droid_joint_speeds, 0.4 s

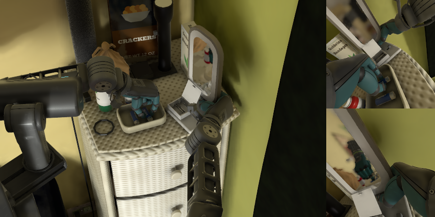R joints 74 -9 -86 34 -166 16 -43, 777 193 42, 34 85 -40, 94 -34 6, 10, tips 11 34 121, 20 58 125, 4 59 125, -11 60 120. L joints 60 58 -58 99 63 -60 21, 621 280 20, 5 -2 -100, -95 31 -5, 2, tips 16 -35 123, 17 -58 126, 7 -45 63, -10 -43 56. Torso joints 695. Base. Camera -44 -521 1171, 45 50 -74, 73 -69 -2

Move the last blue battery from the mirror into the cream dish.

[0.03, 0.00, -0.02, -0.01, 0.06, 0.00, -0.03, 0.82, -0.021, -0.083, 0.028, 0.000, 0.070, 0.026, -0.002, 0.042, 0.014, 0.000, 0.018, 0.001, 0.00, 0.00, 0.00, -0.01, 0.00, 0.00, -0.01, 0.92, -0.005, 0.047, 0.010, -0.007, -0.047, 0.013, 0.000, 0.000, 0.000, 0.000, 0.000, 0.000, 0.000, 0.000, 0.000, 0.000]
